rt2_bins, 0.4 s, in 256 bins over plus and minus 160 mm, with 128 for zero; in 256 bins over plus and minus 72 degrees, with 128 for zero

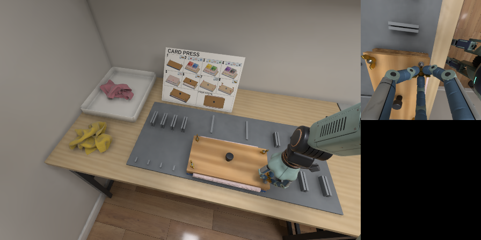R 331 -50 112, -1 0 -100, -92 40 1, 12, tips 0 -12 146, 12 6 146, -14 8 146. Base. Camera 44 227 738, 60 14 -79, 23 -97 0

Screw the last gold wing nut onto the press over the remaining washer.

0 128 128 120 128 128 128 255 128 128 128 128 128 128 128 128 128 128 128 128
